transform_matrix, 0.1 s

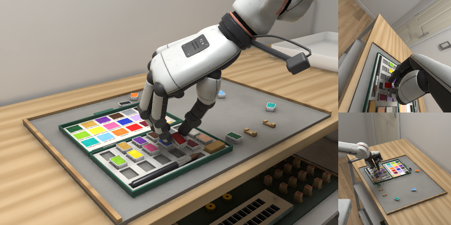R 359 349 63, 33 8 -94, -9 99 5, 13, tips 21 47 176, 34 82 178, 9 80 177, -14 59 84, -31 57 76. Base. Camera -175 458 339, 90 -17 -41, -19 -98 -1
matrix: -0.938 -0.092 0.334 0.359 -0.070 0.994 0.078 0.349 -0.339 0.050 -0.939 0.063; gripper: 0.013; thumb: 0.021 0.047 0.176; index: 0.034 0.082 0.178; middle: 0.009 0.080 0.177; ring: -0.014 0.059 0.084; little: -0.031 0.057 0.076
base: 0.000 0.000 0.000

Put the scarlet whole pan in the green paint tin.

matrix: -0.941 -0.091 0.326 0.359 -0.069 0.995 0.078 0.349 -0.331 0.051 -0.942 0.062; gripper: 0.000; thumb: 0.022 0.052 0.175; index: 0.033 0.079 0.178; ring: -0.015 0.059 0.084; little: -0.030 0.057 0.076
